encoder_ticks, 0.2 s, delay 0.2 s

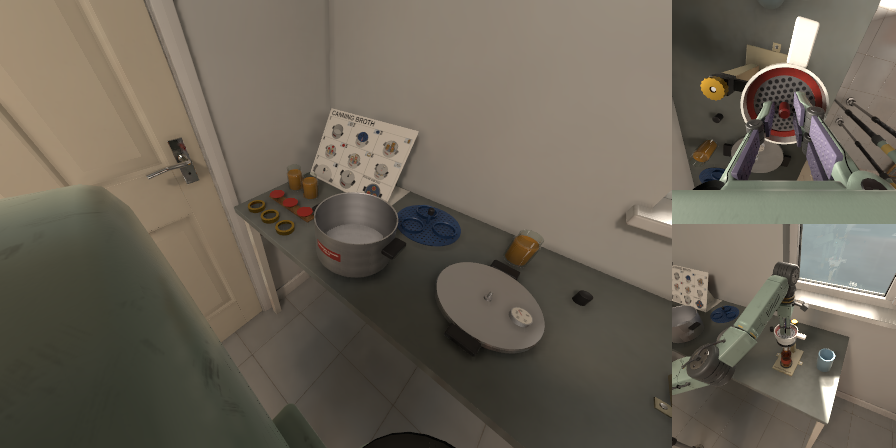R joints 73 114 -78 61 -74 111 71, 684 -370 271, 0 0 -100, -97 -22 0, 24. Torso joints 609. Base. Camera 217 59 547, 55 53 -65, 69 -72 0
2874,3341,1160,2744,1207,3311,2857,24,609,0,0,2048

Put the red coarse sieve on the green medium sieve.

2916,3364,1186,2731,1216,3325,2817,65,609,0,0,2048
